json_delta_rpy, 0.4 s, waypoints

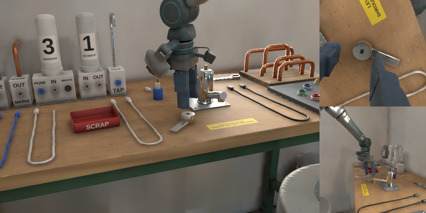R 381 271 65, 5 -6 -100, -78 62 -8, 54. Camera -399 479 360, 92 -16 -35, -19 -98 -3

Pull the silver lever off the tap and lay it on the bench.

{"arm": {"position": {"x": -15.5, "y": 1.0, "z": -5.7}, "rotation": {"roll": -17.8, "pitch": -4.0, "yaw": 25.6}}}
